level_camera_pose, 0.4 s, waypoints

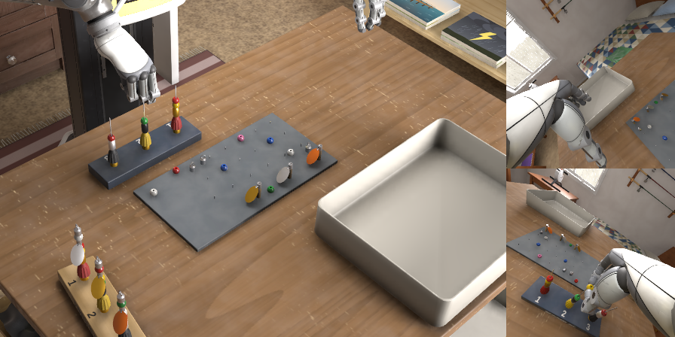R -170 1049 1282, 7 100 3, 67 -2 -75, 3, tips 18 37 122, 19 64 123, 7 48 74, -10 44 66. L 215 880 1364, 0 100 0, -56 0 83, 104, tips 9 10 133, 25 -112 135, 6 -113 135, -11 -113 131. Camera 1203, 3 69 72, 100 -5 0
R457762570507600503567498425003t500500500i500500500m500500500r500500500 L554720591500600500444500583104t500500500i500500500m500500500r500500500

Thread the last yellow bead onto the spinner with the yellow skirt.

R458762571507600503567498425000t500502499i500497499
